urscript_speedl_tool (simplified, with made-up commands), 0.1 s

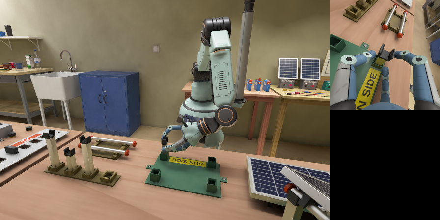R 12 353 612, -82 55 15, 23 8 97, 46, tips 0 -33 147, 26 16 146, -25 16 146. Base. Camera 416, 0 32 95, 100 -1 0

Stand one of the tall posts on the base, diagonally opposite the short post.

speedl(in_tool([-0.002, 0.001, -0.020, 0.00, 0.00, 0.00]), a=5)
rq_move(171)
set_thumb([0.000, 0.000, 0.000])
set_index([0.000, 0.000, 0.000])
set_middle([0.000, 0.000, 0.000])
set_base([0.000, 0.000, 0.00])
